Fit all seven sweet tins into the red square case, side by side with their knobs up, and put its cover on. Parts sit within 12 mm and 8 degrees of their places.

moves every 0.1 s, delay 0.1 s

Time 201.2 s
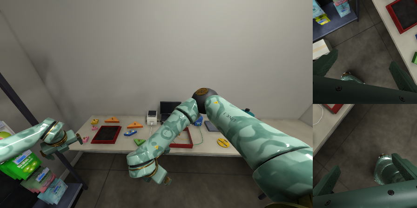C531 R502627311524592530578500438110e543544332 L386621335473593526568500573110e381557254 E477531

B529511487
B530512487
B530512487
B530512487
B530512487
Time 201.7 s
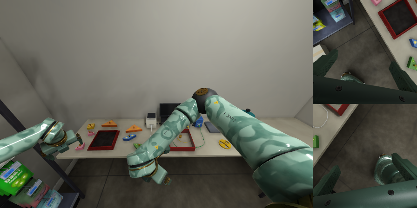C531 R502627311524592530578500438110e543544332 L386621335473593526568500573110e381557253 E477531

B531512487
B531511486
B531511486
B531512486
B531512487
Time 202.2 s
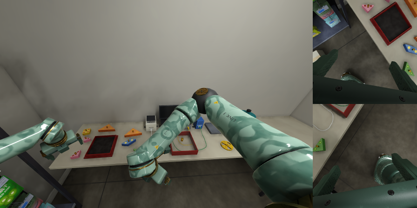C531 R502627311524592530578500438110e543544332 L386621334473593526568500573110e381557253 E477531

B531512487
B531512487
B530512486
B530512486
B530512486
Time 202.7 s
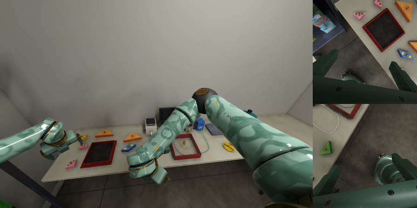C531 R502627311524592530578500438110e543544332 L386621334473593526568500573110e381557253 E477531

B531512487
B530511487
B530511487
B529511487
B530512487
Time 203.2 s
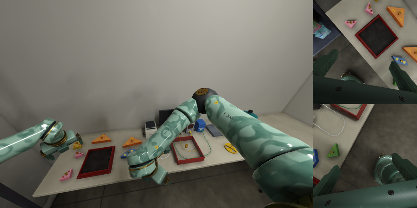C531 R502627311524592530578500438110e543544332 L386621334473593526568500573110e381557253 E477531

B529512487
B529511487
B528511488
B528511488
B527511488
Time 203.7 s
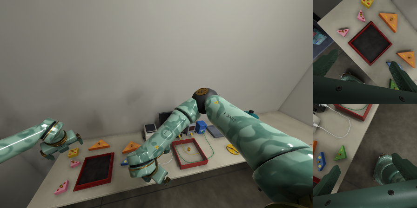C531 R502627311524592530578500438110e543544332 L386621334473593526568500573110e381557253 E477531

B527510488
B527510488
B526510489
B525510489
B525510489
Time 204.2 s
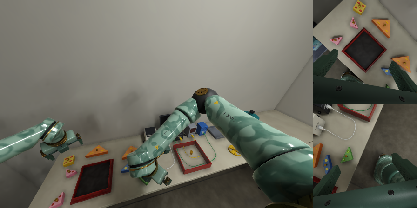C531 R502627311524592530578500438110e543544332 L386621334473593526568500573110e381557253 E477531

B525510489
B524509489
B523509490
B523509490
B522508490
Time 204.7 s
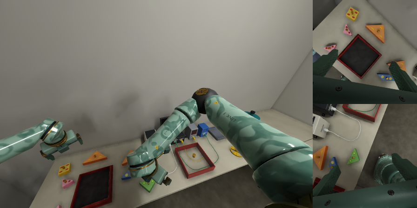C531 R502627311524592530578500438110e543544332 L386621334473593526568500573110e381557253 E477531

B521508491
B520508491
B520508491
B519507491
B518507492
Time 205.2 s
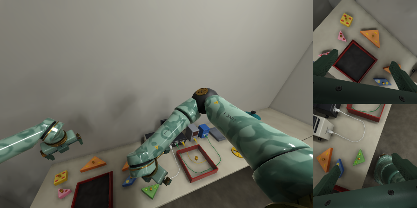C531 R502627311524592530578500438110e543544332 L386621335473593526568500573110e381557253 E477531

B517507493
B517507493
B516506493
B515506493
B514506494
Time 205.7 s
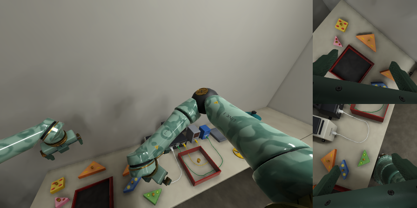C531 R502627311524592530578500438110e544544331 L386621334473593526568500573110e382557252 E477531

B514505494
B513505494
B512505495
B510504496
B509503496
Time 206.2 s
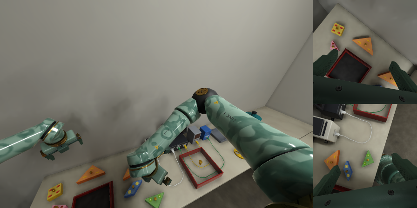C531 R502627311524592530578500438110e544544331 L386621334473593526568500573110e382557251 E477531

B509503496
B508504496
B507503497
B506502497
B505502498
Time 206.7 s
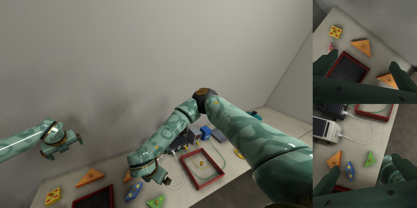C531 R502627311524592530578500438110e544544331 L386621334473593526568500573110e382557252 E477531

B504502498
B503501499
B503501499
hold
hold
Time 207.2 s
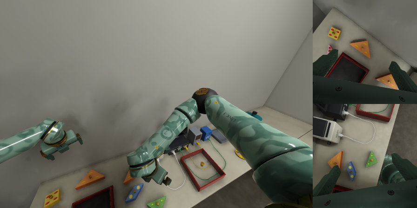C531 R502627311524592530578500438110e544544331 L386621335473593526568500573110e382557252 E477531

hold
hold
E506504
E527520
E556542
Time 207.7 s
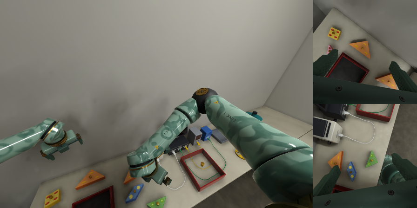C531 R503627311525592530578500437110e545544331 L387621336473593526569500572110e382557253 E478532

E581560
E586564
E568550
hold
hold
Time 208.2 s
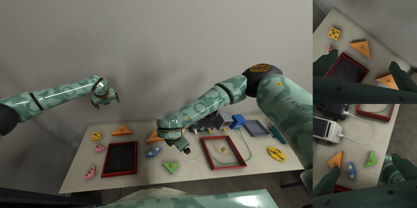C546 R533621308534592519550500414110e578538311 L433615372484593534590500543110e399551297 E499547

hold
hold
hold
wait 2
R500501500 L500501500
R500504500e501506500 L500504500e500505500
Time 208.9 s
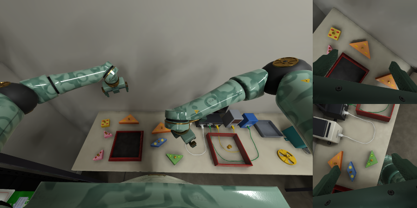C548 R535621307535592518547500412110e581538309 L438615375485593535592500540110e401551301 E501549

R500509499e502512500 L500508499e500510500
R500513499e502517500 L500513499e499515500
R500517499e502520500 L500517499e500518500
R500521499e501524500 L500522499e500521500
R500524500e501526500 L500524500e501523500
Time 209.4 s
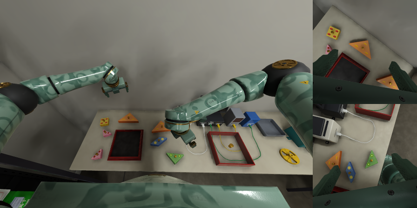C548 R535621307534592518547500412110e582540308 L438616375485593535592500540110e401552300 E501549

R500523500e501525500 L500524499e501524501
R500521500e501523500 L500521500e500522500
R500519499e501521500 L500519500e500519501
R500518499e501520501 L500518500e500518501
R500519500e501521501 L501518499e499520501
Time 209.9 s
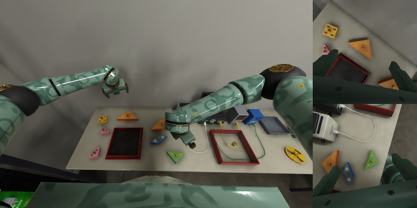C548 R535623306534592518547500412110e582542308 L438617375485593535592500540110e401553300 E501549

R500521500e501523501 L500520499e499522501
R500523500e501524501 L500522500e499523501
R500523499e501524501 L500523500e499524501
R500523499e501525501 L500524499e499525501
R500523500e501525501 L500523499e499524501
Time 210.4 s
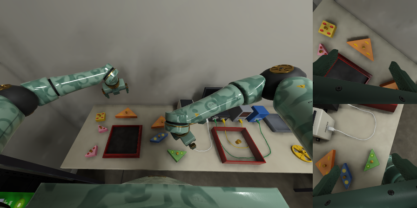C548 R535622305534592518547500412110e583542308 L438617373485593535592500540110e401553300 E501549

R500522500e501524501 L500521500e499523501
R500520499e500522502 L500520500e499522501
R500521499e500523502 L500522500e499522501
R500521500e500523502 L500521499e499521501
R500520500e501522502 L500520499e499521501
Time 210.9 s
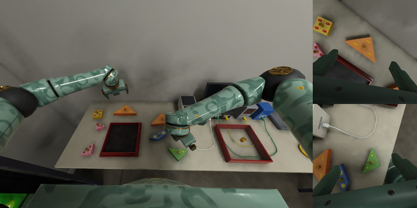C548 R535623304535592518547500412110e583544307 L438617372485593535592500540110e400553299 E501549

R500519500e500520502 L500518499e498520501
R500519499e500521502 L500519499e498520502
R500519499e500522503 L500520500e498520502
R500521500e501524503 L500522500e499523502
R500522500e500524503 L500522500e498523502
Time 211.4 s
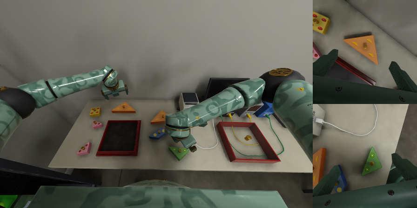C548 R535622303534592518547500412110e583544307 L438617371485593535592500540110e399553298 E501549

R500521499e500524503 L500521500e498523502
R500520499e500523503 L500520499e498522502
R500519500e500522503 L500519499e498521502
R500520500e500522504 L500519499e498520502
R500520500e500523504 L500519500e498521502
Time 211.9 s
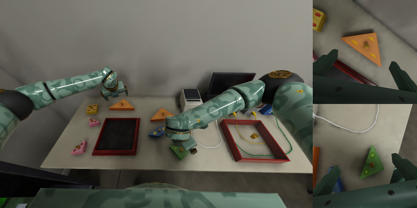C548 R535622300534592518547500412110e583546306 L438617368485593535592500540110e398554296 E501549

R500518499e500521504 L500517500e497520502
R500513499e501518504 L500513500e497518503
R500508499e501513503 L500508499e497513502
R501504499e501507502 Le498507501
Re500502500
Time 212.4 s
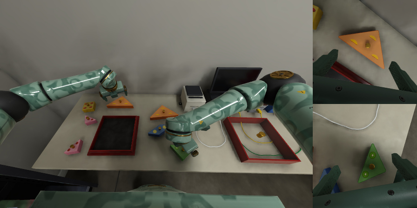C548 R535620298534592518547500412110e583545306 L438614366485593535592500540110e397553295 E501549

hold
hold
hold
R500500500500500500460 L499503506500496500460
R500500500500500500460 L499505513500491500460
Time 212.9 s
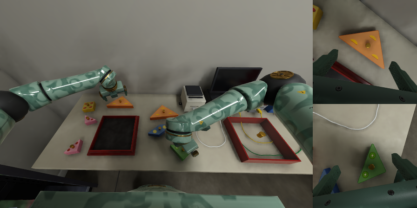C548 R535620298534592518547500412102e583545306 L438615367485593534591500541105e397553296 E501549

R500500500500500500460 L499507519500487500460e521498514
R500500500500500500472 L499509521501486501470e524498515
L498510519501487501500e523499513
L499512514501490500500e520501510
L499510508501494500500
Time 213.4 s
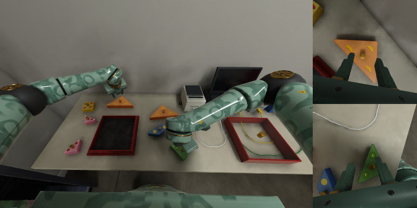C548 R535620298535592518547500412044e583545306 L437620376477592530580500560044e408553302 E501549

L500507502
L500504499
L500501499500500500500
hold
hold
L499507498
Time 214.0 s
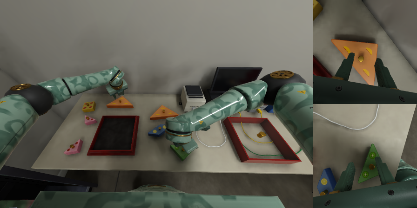C548 R535620298535592518547500412044e583545306 L437622377476592530578500562044e410554302 E501549

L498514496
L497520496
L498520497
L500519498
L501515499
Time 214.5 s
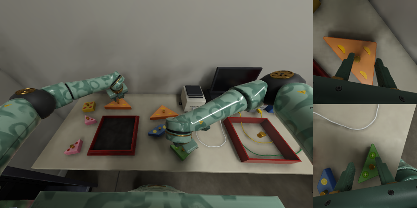C548 R535620298535592518547500412044e583545306 L436630375476592530578500562044e411559301 E501549

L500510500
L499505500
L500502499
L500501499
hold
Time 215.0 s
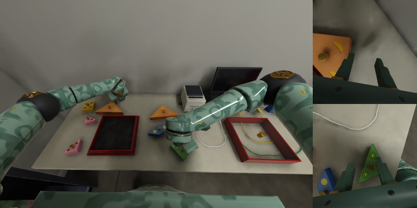C548 R535620298535592518547500412044e583545306 L436634375476592530578500562044e412561301 E501549

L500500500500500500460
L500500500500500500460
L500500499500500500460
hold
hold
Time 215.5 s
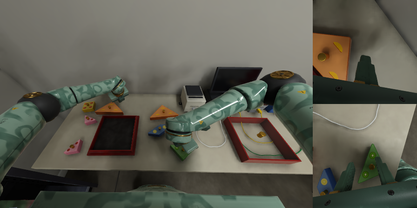C548 R535620298535592518547500412044e583545306 L436634375476592530578500562000e412561301 E501549

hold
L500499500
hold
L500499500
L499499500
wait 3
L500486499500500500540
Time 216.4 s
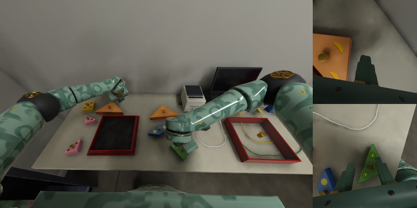C548 R535620298535592518547500412044e583545306 L436634376476592530578500562000e412561301 E501549

L499471498500500500540
L491462491499500500540
L482465481499500499513
L473479472499500499500
L469496469498500498500
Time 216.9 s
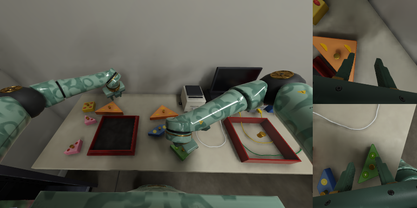C548 R535620298534592518547500412044e583545306 L431620371477592530579500562043e399552297 E501549

L474512474
L484519483
L493518492499500500500
L498511498
hold
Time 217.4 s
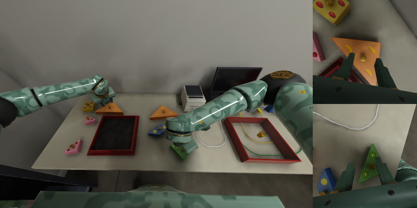C548 R535620298535592518547500412044e583545306 L422626361478593528579500562043e392554291 E501549

hold
L500500499
hold
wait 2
L500507499
L500515499
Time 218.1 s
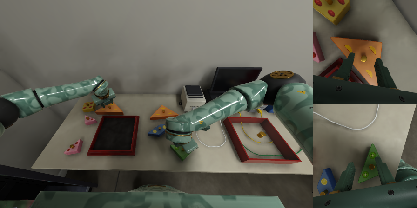C548 R535620298535592518547500412044e583545306 L422627361478593528579500562043e392555291 E501549

L500517499
L499513500
L499509500
L500505500
hold
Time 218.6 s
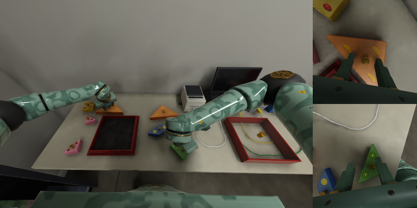C548 R535620298535592518547500412044e583545306 L422634361478593528579500562043e393559291 E501549

hold
L500500499500500500460
L500500499500500500460
L500500499500500500468
hold
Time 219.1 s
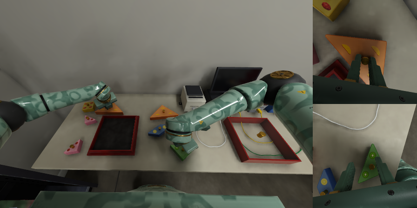C548 R535620298535592518547500412044e583545306 L422634361478593528579500562015e393559291 E501549

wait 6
L501500499
hold
hold
L500486499
L500470499500501500500
L500454497501504500500
L501451492500508500500
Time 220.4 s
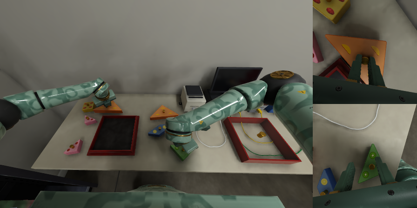C548 R535620298535592518547500412044e583545306 L422624360479593529580500560015e390553290 E501549

L501461487500513500500
L502475484500517500500
L502488482500519500500
L502494482500520500500
L502498482500520500500
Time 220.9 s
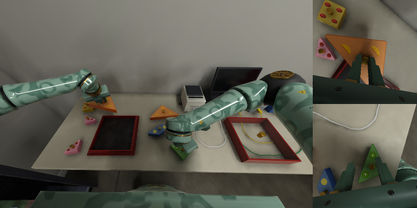C548 R535620298535592518547500412044e583545306 L423613353488593534594500534015e381547282 E501549

L502499482500520500500
L502500481500519500500
L502499481500519500500
L502499481500520500500
L502499481500520500500e489494483
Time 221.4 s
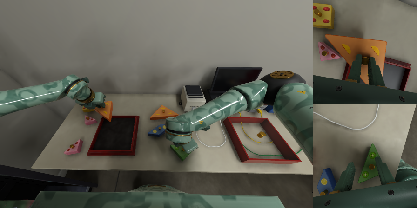C548 R535620298535592518547500412044e583545306 L424613343501593536600500499015e374546273 E501549

L502499480500519500500e489495482
L502499481500519500500e490495483
L502499481500519500500
L502499481500520499500
L502499480500520499500
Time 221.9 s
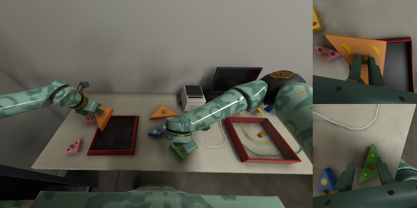C548 R535620298535592518547500412044e583545306 L425612333513593533593499464015e369544264 E501549

L502499480500519500500
L502499480500519500500
L502500480500520500500
L502501480500519500500
L502503481500518500500
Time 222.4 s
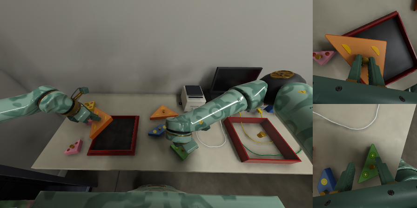C548 R535620298535592518547500412044e583545306 L426613322525593526573499432015e366543256 E501549

L501507484500515500500
L500511488500511500500
L500511493500506500500
L501508497
L501504499
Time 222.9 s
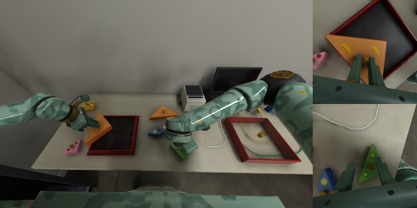C548 R535620298535592518547500412044e583545306 L426618318529593522563499422015e366543254 E501549

hold
L500499500
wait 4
L500498500
hold
hold
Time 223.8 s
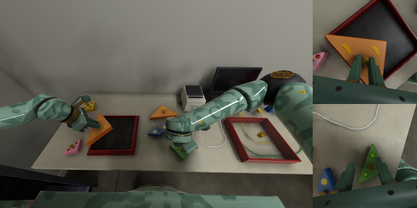C548 R535620298535592518547500412044e583545306 L426618318529593522563499422015e366544254 E501549

hold
R498508494 L500504500
R495516489 L499508500499500501500
R495522489e488514501 L499512499
R497523492e489510501 L499514499
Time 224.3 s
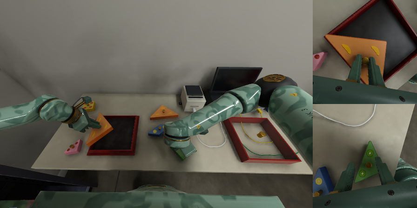C548 R534626295535592518547500412044e580549306 L426621318528594521563499422015e366544255 E501549

R498521495e492509500 L500516499
R500517498 L500516500
R500511500 L500515500
R500507500500499501460 L499514500
R500503500500499501460 L499510499
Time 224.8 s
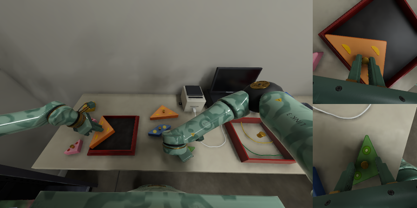C548 R533634294534592518547500412026e578554306 L426630318528594521563499422015e367547258 E501549

R501501499500500500474 L500506499
hold
hold
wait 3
L500500500500500500518
hold
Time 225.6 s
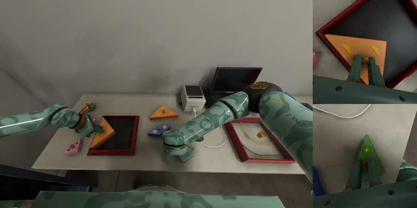C548 R533634294534592518547500412015e578554306 L426632318528594521563499422023e368548258 E501549

hold
hold
R500492500 L500491499
R500478500 L500476499500499500500
R497463501500498500500 L498467498500495500511
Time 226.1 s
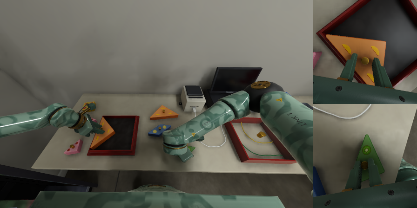C548 R533630294534592518547500412015e579551306 L426628318528594521563499423033e367547256 E501549

R493453503500494500500 L494469497500488500500
R488457507500489500500 L492478495500483500500
R483471511500484500500 L491488495500481500500
R480485513500481500500 L490495495499480500500
R479493514500480500500 L490498495499480500500
